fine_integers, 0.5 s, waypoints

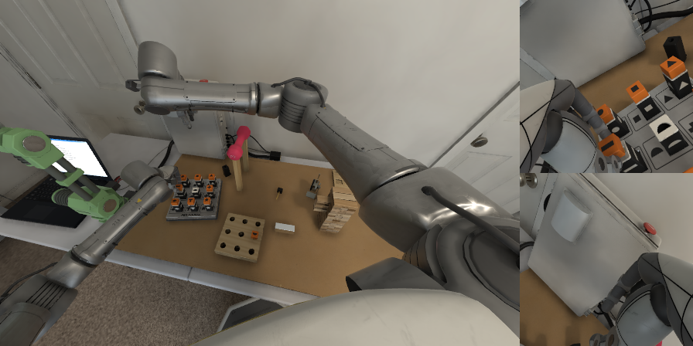R 734 43 364, 0 0 -100, 96 -29 0, 17, tips 15 27 134, 17 74 135, 7 47 80, -11 44 71. L 677 173 100, 2 0 -100, -97 25 -2, 9, tips 16 -33 134, 17 -68 135, 7 -48 68, -11 -46 60. Base. Head -18 48. Camera 132 -23 701, 63 -21 -74, -31 -95 0
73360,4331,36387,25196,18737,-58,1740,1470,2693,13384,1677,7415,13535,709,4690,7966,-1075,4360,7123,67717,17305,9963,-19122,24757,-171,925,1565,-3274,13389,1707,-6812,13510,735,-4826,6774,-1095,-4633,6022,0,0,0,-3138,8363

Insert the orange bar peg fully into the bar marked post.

73363,4323,36388,25199,18739,-56,1716,1501,2736,13389,1672,7317,13529,705,4707,7979,-1073,4349,7068,67645,17326,8796,-19121,24739,-204,0,1765,-5074,12886,1918,-5113,12988,730,-4778,6817,-1090,-4553,6082,1,-2,0,-3135,8361
